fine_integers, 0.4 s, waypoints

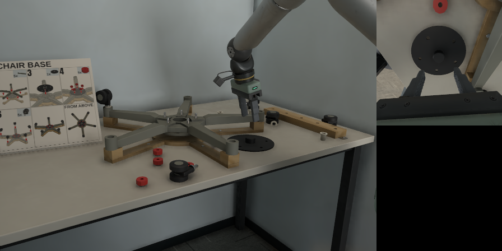R 560 -96 100, -12 -20 -97, 84 -54 0, 58. Camera 75 974 427, 54 -79 -30, -82 -57 1
56028,-9626,9980,26417,14413,-3097,5792

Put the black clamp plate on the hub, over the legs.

55661,-10334,1922,26550,14356,-3044,5792
